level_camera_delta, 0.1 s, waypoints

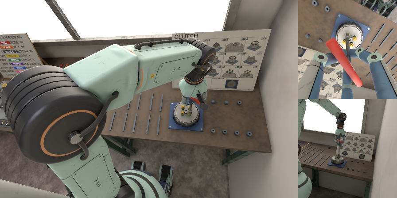R 66 587 301, 0 100 0, -96 0 27, 5, tips 0 -9 146, 10 6 146, -9 4 146. Base. Camera 810, -16 87 47, 98 18 0

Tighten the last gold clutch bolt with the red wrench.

R499501499500479500495t501508496i487492492m513494492 B500500500
